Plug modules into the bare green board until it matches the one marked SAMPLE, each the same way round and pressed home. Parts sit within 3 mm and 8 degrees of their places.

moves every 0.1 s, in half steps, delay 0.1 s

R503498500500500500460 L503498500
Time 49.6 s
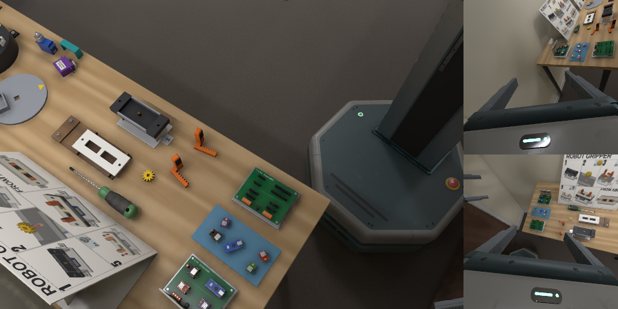C565 R499615368494581441414526544128e481608474 L565656245413548489505531595128e565580292

R504504485502502501460
R505514461502506501460
R508530430502510504460
R513544404504516505460
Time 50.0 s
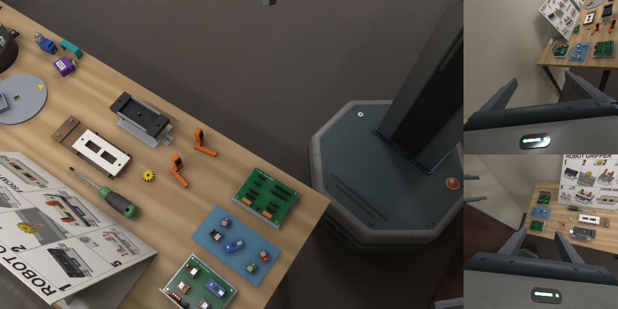C565 R499618363492581442415525546048e478612466 L565656245413548489505532595128e565580293

R514558390505520506482e476538351
R516566387507522508500e478518360
R515572388506524509500e489516366
R514576393506524509500e497512369
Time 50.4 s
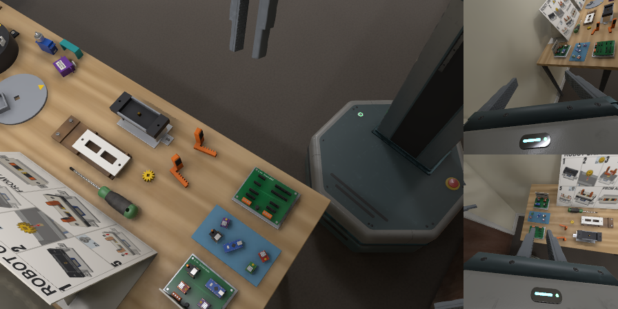C565 R501628345483583447420520557030e475617442 L565656244413548489505531595128e565580293

R513580394507524508500e504520372
R512584396507524508500e509514379
R513588397507524508500e513510384
R512590401507526508500e515500388
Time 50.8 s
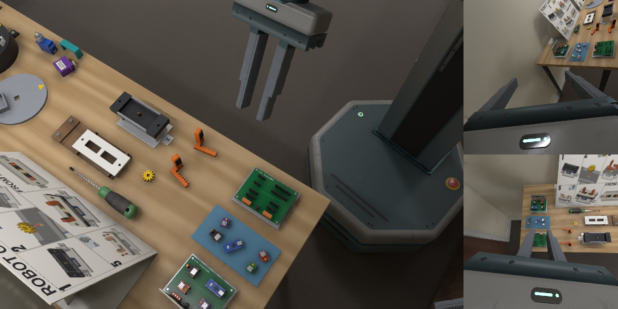C565 R502642327473584454428514568030e475619421 L565656244413548489505531595128e565580293

R511592403508526506500e521506390
R510594407508524506500e525502391
R509598409508524506500e533510394
R509600412508524506500e534500395
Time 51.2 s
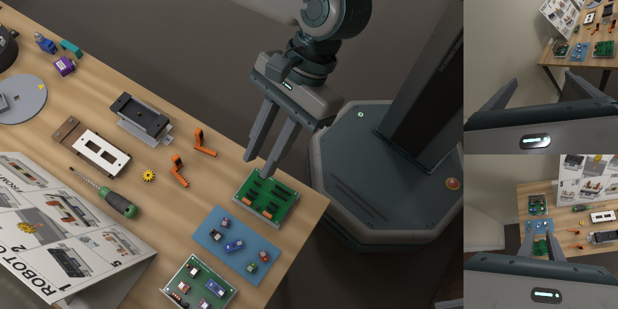C565 R504658311464585463438508578030e479620402 L565656244413548489505531595128e565580293

R510604414508524506500e542510399
R507606418508524503500
R507612425508524503500e555526411
R507616432508522503500e556524417
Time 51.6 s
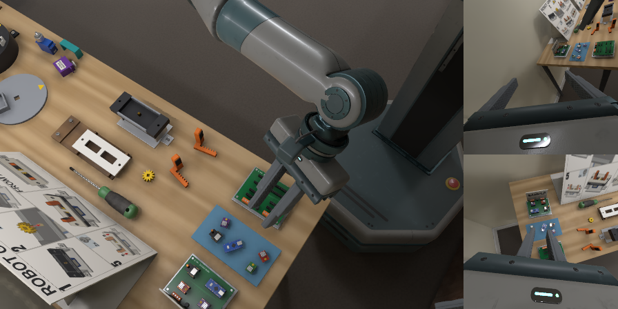C565 R505676297457586473450503586030e487622386 L565656244413548489505531595128e565580293

R504608448506516502500e551528436
R504592465502510501500e539532462
R502566484
R501538496
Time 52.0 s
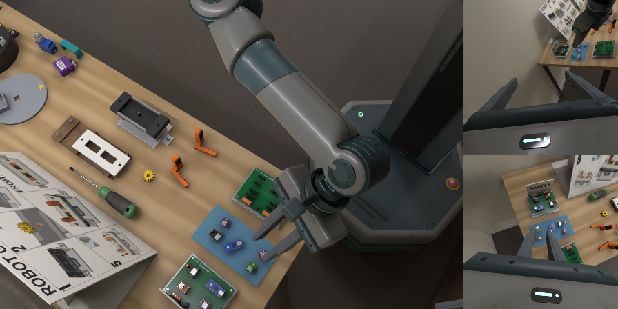C565 R505692289454586478457499590030e494626377 L565656244413548489505531595128e565580293

hold
hold
hold
hold
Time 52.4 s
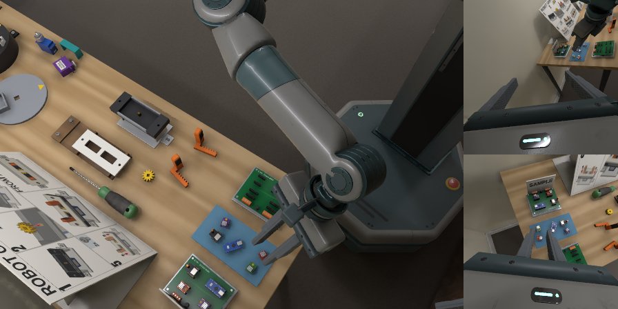C565 R505694289454586478457500590030e494628378 L565656244413548489505531595128e565580293

hold
hold
R502496504
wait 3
R502514501500498500500
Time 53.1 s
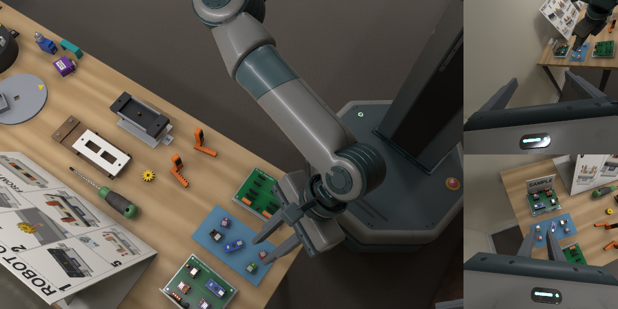C565 R505694289454586478457500590030e494628378 L565656244413548489505531595128e565580293

R500534503500496500500
R499556502500494500500
R498570503500494500500
R499566502
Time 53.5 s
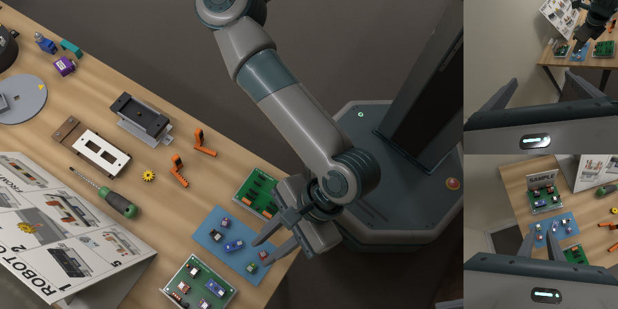C565 R505702289455586477454500589030e496631379 L565656244413548489505531595128e565580293

R500554503500498500500
R502538501
R502524501
R502512501
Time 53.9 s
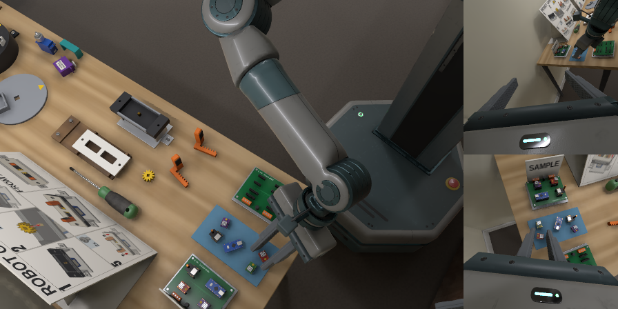C565 R505709289455586477453500589030e498635380 L565656244413548489505531595128e565580293

R500506503
hold
hold
hold
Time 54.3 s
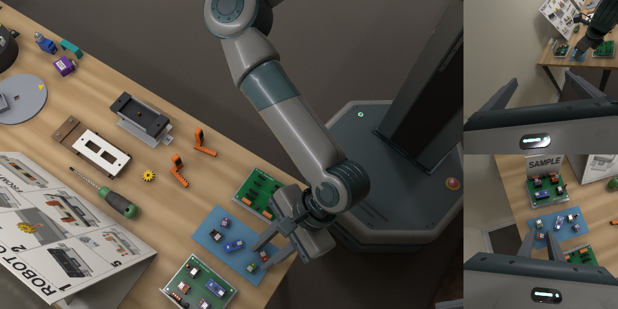C565 R505710290455586477453500588030e498635380 L565656244413548489505531595128e565580293

R502498501500500500497
hold
R502498501500500500497
hold
R502496501500500500497
